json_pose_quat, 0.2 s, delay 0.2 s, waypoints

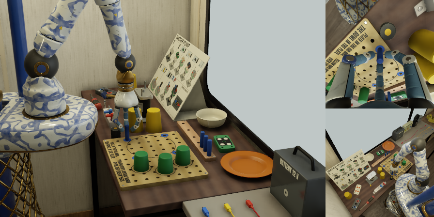R 329 96 70, 0 0 -100, 76 65 0, 28, tips 0 -21 146, 19 11 146, -19 11 146. Base. Camera 520 -1471 799, -3 92 -38, 100 4 0
{"arm": {"position": [0.329, 0.096, 0.070], "rotation": [0.001, 0.417, 0.909, -0.002], "gripper": 0.028, "thumb": [0.000, -0.021, 0.146], "index": [0.019, 0.011, 0.146], "middle": [-0.019, 0.011, 0.146]}, "base": [0.000, 0.000, 0.000]}

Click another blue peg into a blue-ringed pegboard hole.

{"arm": {"position": [0.429, 0.081, 0.126], "rotation": [0.000, 0.421, 0.907, -0.002], "gripper": 0.029, "thumb": [0.000, -0.022, 0.146], "index": [0.020, 0.012, 0.146], "middle": [-0.019, 0.012, 0.146]}}
